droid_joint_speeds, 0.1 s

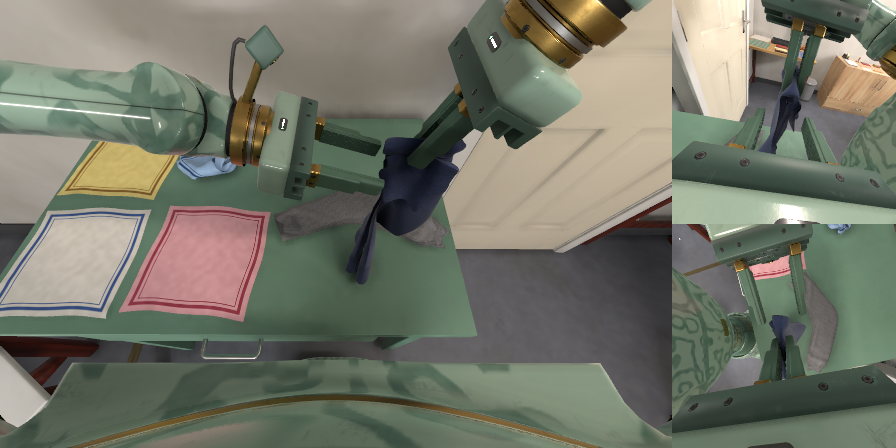R joints 120 49 -85 129 -90 86 -30, 362 -92 1102, 2 41 -91, 100 -4 0, 7. L joints 108 44 -105 130 135 -11 138, 367 -41 1074, -3 -95 -30, -100 4 1, 52. Torso joints 285. Base. Head 0 60. Camera 155 0 1303, 50 0 -87, 0 -100 0

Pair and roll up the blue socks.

[0.00, 0.00, 0.00, 0.00, 0.00, 0.00, 0.00, 0.94, 0.20, -0.38, -0.22, -0.08, -0.09, 0.38, 0.07, 0.53, 0.000, 0.000, 0.000, 0.00, 0.00, 0.00]
